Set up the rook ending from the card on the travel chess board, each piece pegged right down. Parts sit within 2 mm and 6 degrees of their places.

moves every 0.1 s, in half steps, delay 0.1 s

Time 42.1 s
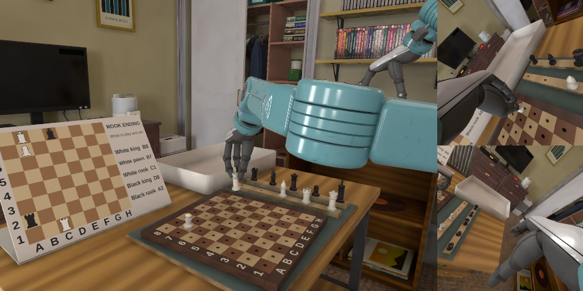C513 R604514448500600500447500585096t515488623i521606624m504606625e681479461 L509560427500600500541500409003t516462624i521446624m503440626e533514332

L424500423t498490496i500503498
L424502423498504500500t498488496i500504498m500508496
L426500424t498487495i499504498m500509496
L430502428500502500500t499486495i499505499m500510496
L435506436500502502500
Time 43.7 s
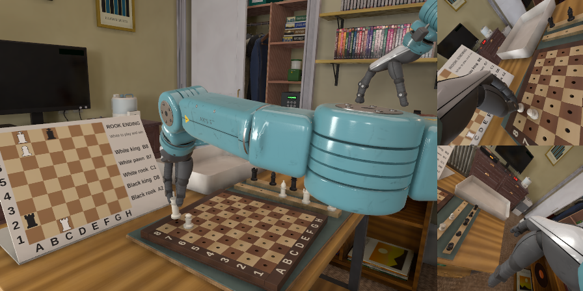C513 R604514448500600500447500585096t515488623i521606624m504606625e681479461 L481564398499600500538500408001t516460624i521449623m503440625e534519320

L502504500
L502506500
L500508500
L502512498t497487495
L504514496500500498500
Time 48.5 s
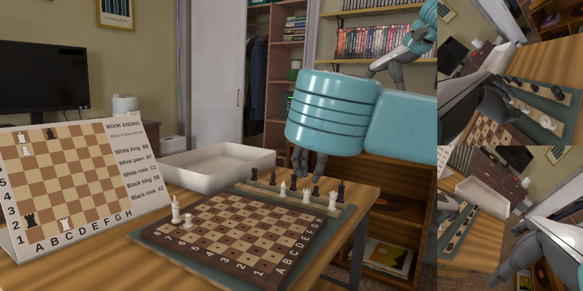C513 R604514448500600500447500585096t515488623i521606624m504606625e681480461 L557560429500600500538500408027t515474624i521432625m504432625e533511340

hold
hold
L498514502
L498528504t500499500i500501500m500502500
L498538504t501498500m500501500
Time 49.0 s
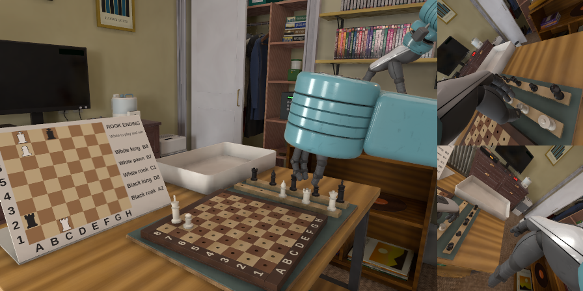C513 R604514448500600500447500585096t515488623i521606624m504606625e681480461 L557563430500600500538500408026t515474624i521432625m504433625e533513341

L500542502t501494499i500503500m500502500
L500536500t500497500i500503500m500504500
L500526500t500497500i500504500m500504500
L500514500t500498501i500504500m500504500
Li500504500m500504500
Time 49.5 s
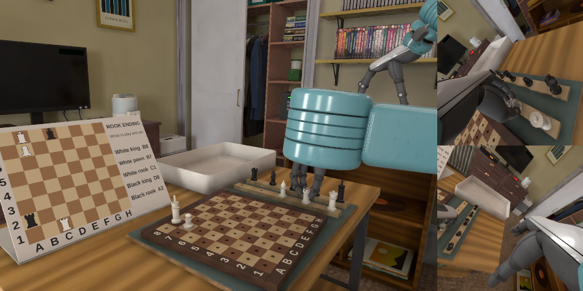C513 R604514448500600500447500585096t515488623i521606624m504606625e681480461 L557571430500600500538500408017t515469624i521437625m504438625e533516341

Lt500497500i500504500m500504500
Lt500495500i500504500m500505500
Li500504500m500505500
Lt499500500i500502500m500505500
L500492500t500497499m500500499
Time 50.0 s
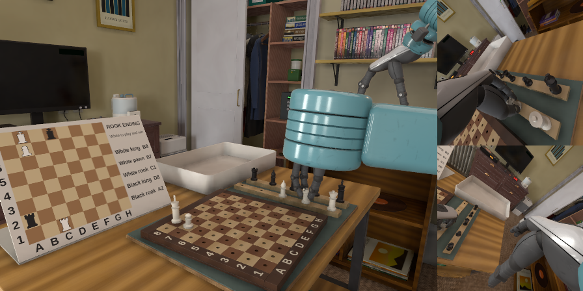C513 R604514448500600500447500585096t515488623i521606624m504606625e681480461 L557571430500600500538500408009t515466625i521441625m504443626e533516341

L500484500t500492498i500503499m500500499
L500476500t501489497i500505498m500501499
L500472500t501491497e502480498
L500474500t501491497i499506498m500504498
L500476500t501492498
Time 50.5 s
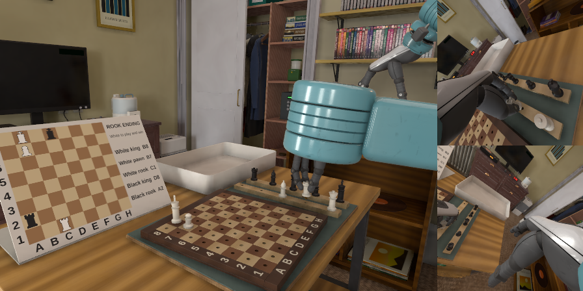C513 R604514448500600500447500585096t515488623i521606624m504606625e681479461 L557565430500600500538500408007t515464624i521442625m504442625e533513341

L500486500t501494499m500504499
Li500505498m500503499
Lt501493498
hold
L498500498
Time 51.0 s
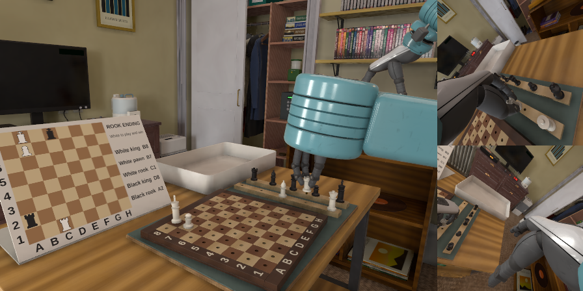C513 R604514448500600500447500585096t515488623i521606624m504606625e681479461 L557564430500600500538500408007t516465625i521442625m504443625e533512341

L493500485
L487500469500498500500
L472500446500496500500
L462500425500496500500
L457500410500496500500
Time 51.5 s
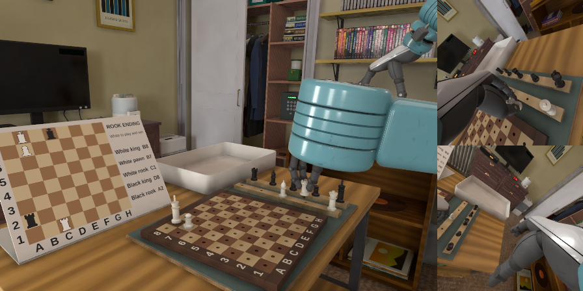C513 R604514448500600500447500585096t515488623i521606624m504606625e681479461 L551564419500600500540500408007t516465624i521442625m504443625e533515328

L454500406500496500500
L454500404500494500500
L454500402498494500500
L454500402498496500500
L452500404498496500500
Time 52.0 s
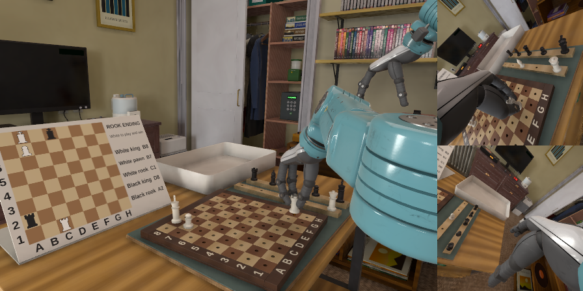C513 R604514448500600500447500585096t515488623i521606624m504606625e681479461 L539563393500600500544500410007t516465624i521442625m504443625e542522298

L453502410500496500500e557530416
L461506418e554530432
L473514442t500492498i499506499e540522455
L483518464e524510474
L491516485498498500500e509504491
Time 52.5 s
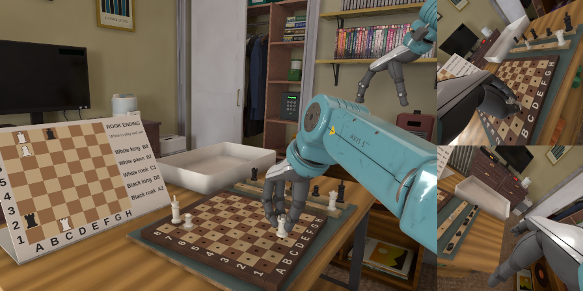C513 R604514448500600500447500585096t515488623i521606624m504606625e681480461 L530566375500600501545501411007t515465625i521442626m504443625e555528282

L496510496t500492497e500502498
hold
hold
hold
hold
L500504502
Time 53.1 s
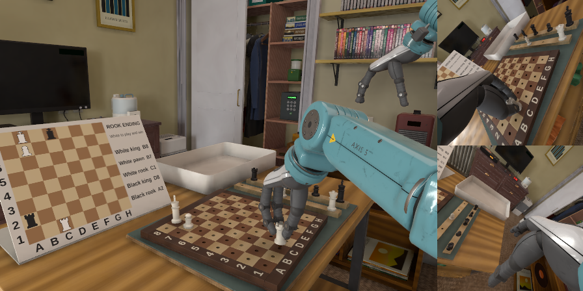C513 R604514448500600500447500585096t515488623i521606624m504606625e681480461 L530567374500600500546500411007t515465624i521442626m504443625e555528282

L502506502t501491498i500506498m501503499
L502506502
L500508500t501490497
L500512496i499506497
L502514494m500504498
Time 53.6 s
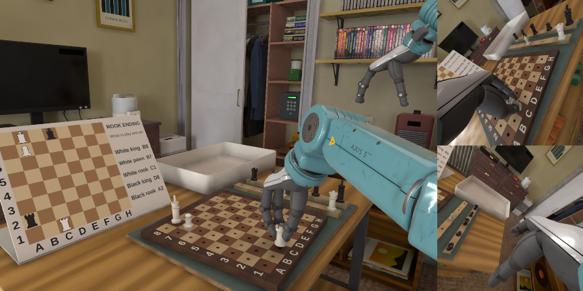C513 R604514448500600500447500585096t515488623i521606624m504606625e681480461 L530569375500600500546500411007t515465624i521442626m504443625e555528282

L502512496i499507497
hold
Li500507498
hold
hold
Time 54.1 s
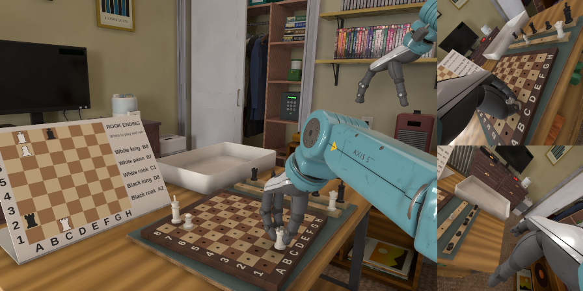C513 R604514448500600500447500585096t515488623i521606624m504606625e681480461 L530570374500600500546500411007t515464624i521442625m504443625e555528281

L500510498
L500514496
L500516496
L502518498
hold
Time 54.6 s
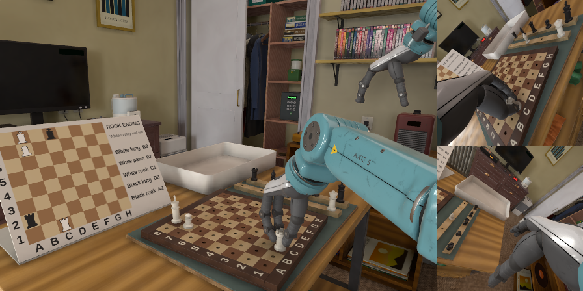C513 R604514448500600500447500585096t515488623i521606624m504606625e681479461 L530571374499600501546501411006t515464624i521443625m504444625e556528281

hold
L500514498t501493498i499505498m500502499
L500510498t500497500i500502500m500501500
L500508498t500501500i500499500m500499500
L500504500t500501500i500499500m500499500
L502502500t500502500i500498500m500498500
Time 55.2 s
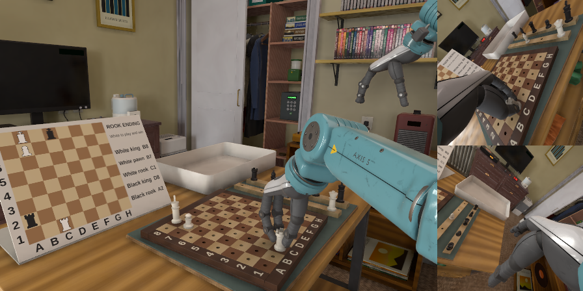C513 R604514448500600500447500585096t515488623i521606624m504606625e681480461 L530571374500600501546501411008t515466624i521442625m504443625e556528281

L502498500t500502500i500497500m500497500
L500496500t500506500i500494500m500492501
L500492500t500502500i500498500m500495501
L500480500t500504500i500495500m500494500
L502468502t501503500
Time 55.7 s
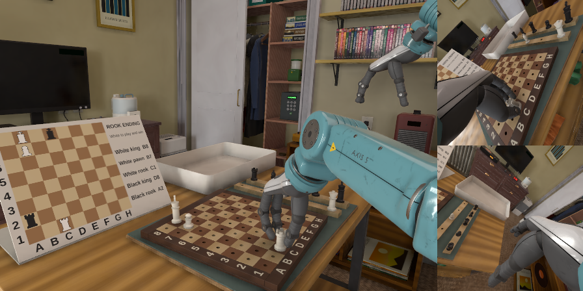C513 R604514448500600500447500585096t515488623i521606624m504606625e681480461 L530570374500600500546500411019t514470624i521437625m504436625e555528282

L507462511500502500500i500496500m500497500
L518464522
L539472543500502500500t500501500
L557478567500504500500
L567484582500504500500
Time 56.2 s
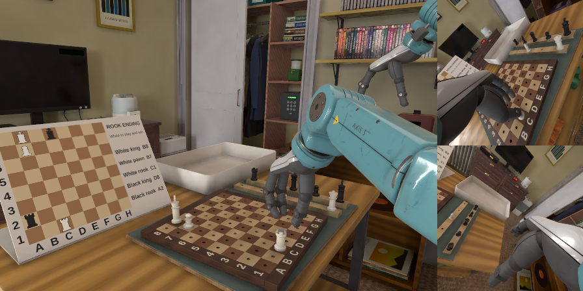C513 R604514448500600500447500585096t515488623i521606624m504606625e681479461 L536561381500600500545500411026t515473624i521433625m504433625e548524289

L571486584500504500500
L573486586500504500500
L573486586500504500500e453458612
L573488586502506500500e466452618
L573486586
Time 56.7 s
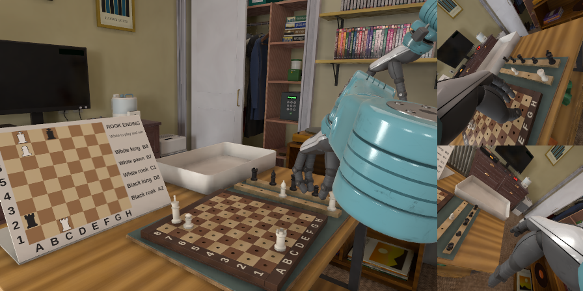C513 R604514448500600500447500585096t515488623i521606624m504606625e681479461 L553557401500600499542500409026t515474624i521433625m504433625e537517311

L573488586500504500500
L573488586500504498500
L571490582
L564496574502502500500e519478608
L546506554e520484578
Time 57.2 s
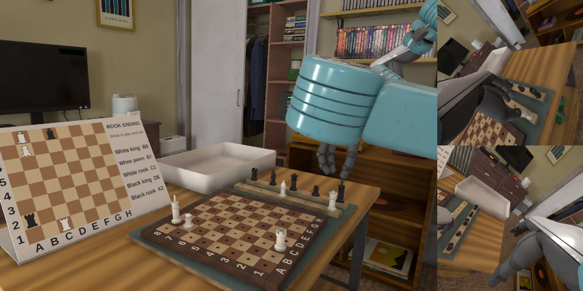C513 R604514448500600500447500585096t515488623i521606624m504606625e681479461 L574554426500600500539500408026t515474624i521433625m504433625e536506350

L527514532
L511512513
L504508504
L500504500
hold
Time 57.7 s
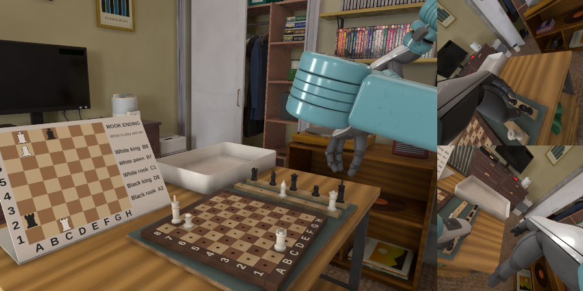C513 R604514448500600500447500585096t515488623i521606624m504606625e681480461 L580556432500600500538501408026t515474624i521433625m504433625e537506357

hold
L500502500
hold
hold
L500514502
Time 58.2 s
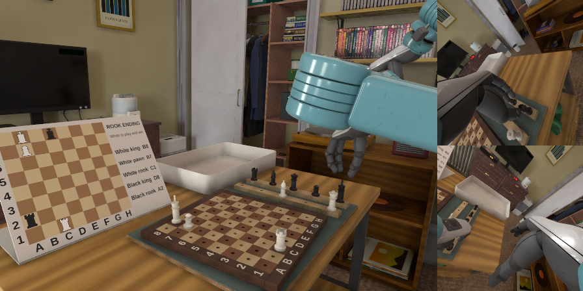C513 R604514448500600500447500585096t515488623i521606624m504606625e681480461 L580557432500600501538501408026t515474624i521433625m504433625e537506356

L500528502t500498500i500502500m500502500
L500538502t500496499i500501500m500501500
L500540502t500498500m500502500
L500536500t500496500i500504500m500505500
L500526500
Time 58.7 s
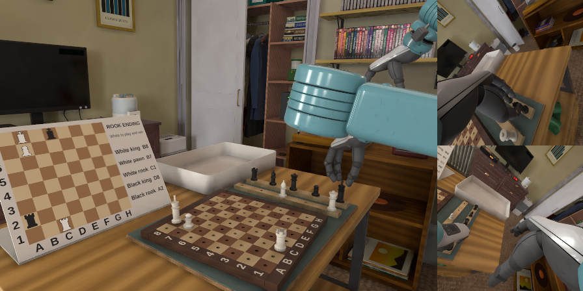C513 R604514448500600500447500585096t515488623i521606624m504606625e681480461 L580565433500600500538500408022t515471624i521434625m504434625e537511358

L500514500t500497500i500504500m500505500
Lt500497500i500504500m500505500
Lt500497500i500504500m500505500
Lt500497500i500504500m500505500
Lt500499500i500504500m500502500
